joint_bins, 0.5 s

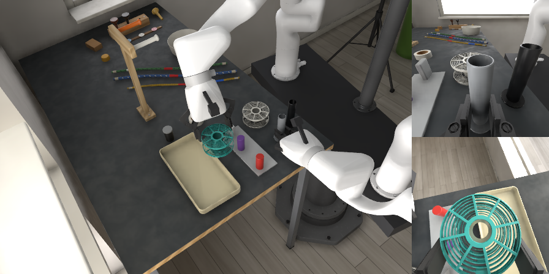R joints 56 22 -32 91 49 60 -82, 565 70 156, 2 57 -82, 100 -5 -1, 87. L joints 83 -87 -110 167 -47 18 -66, 333 90 38, 4 -96 -27, -100 -4 0, 24. Camera 774 708 925, -18 -62 -76, -92 39 -10

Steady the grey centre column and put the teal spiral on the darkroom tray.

122 168 132 115 154 85 152 221 128 128 128 128 128 128 128 0
